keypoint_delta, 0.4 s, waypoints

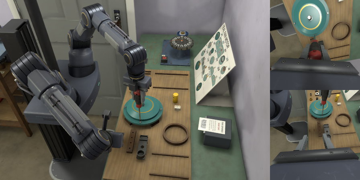R -129 746 594, 12 71 70, 99 0 -16, 50. L -34 751 798, 0 100 0, 88 0 -48, 33. Base. Camera 958, -4 66 75, 100 6 0

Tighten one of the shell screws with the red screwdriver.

R500500500500500500500500500 L502511500472500520525500479 B500500500
